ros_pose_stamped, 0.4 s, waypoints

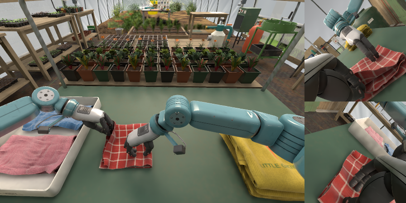R 440 43 17, 0 4 -100, 0 100 4, 23, tips 16 28 124, 21 66 125, 4 67 125. L 514 173 40, 0 -35 -94, 0 94 -35, 0, tips 14 -41 125, 23 -51 126, 5 -47 125. Base. Head 0 40. Camera 206 0 451, 77 0 -64, 0 -100 0
right_pose: {position: {x: 0.4396, y: 0.0434, z: 0.0172}, orientation: {x: -0.001, y: -1.000, z: -0.018, w: 0.002}}
right_gripper: {position: 0.0231}
right_thumb: {thumb_x: 0.0155, thumb_y: 0.0283, thumb_z: 0.1243}
right_index: {index_x: 0.0205, index_y: 0.0662, index_z: 0.1252}
right_middle: {middle_x: 0.0044, middle_y: 0.0666, middle_z: 0.1249}
left_pose: {position: {x: 0.5135, y: 0.1732, z: 0.0402}, orientation: {x: 0.000, y: -0.985, z: 0.175, w: 0.000}}
left_gripper: {position: 0.0000}
left_thumb: {thumb_x: 0.0143, thumb_y: -0.0414, thumb_z: 0.1247}
left_index: {index_x: 0.0229, index_y: -0.0509, index_z: 0.1259}
left_middle: {middle_x: 0.0049, middle_y: -0.0465, middle_z: 0.1250}
base: {forward: 0.0000, left: 0.0000, turn_left: 0.000}
head: {pan: 0.000, tilt: 0.699}

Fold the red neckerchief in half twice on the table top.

right_pose: {position: {x: 0.4397, y: 0.0435, z: 0.0166}, orientation: {x: 0.000, y: -1.000, z: -0.018, w: 0.002}}
right_gripper: {position: 0.0238}
right_thumb: {thumb_x: 0.0157, thumb_y: 0.0275, thumb_z: 0.1245}
right_index: {index_x: 0.0206, index_y: 0.0661, index_z: 0.1252}
right_middle: {middle_x: 0.0043, middle_y: 0.0665, middle_z: 0.1249}
left_pose: {position: {x: 0.5145, y: 0.1758, z: 0.0389}, orientation: {x: 0.000, y: -0.988, z: 0.153, w: 0.001}}
left_thumb: {thumb_x: 0.0172, thumb_y: -0.0545, thumb_z: 0.1177}
left_index: {index_x: 0.0209, index_y: -0.0469, index_z: 0.1229}
left_middle: {middle_x: 0.0046, middle_y: -0.0494, middle_z: 0.1230}
base: {forward: -0.0001, left: 0.0000, turn_left: 0.000}
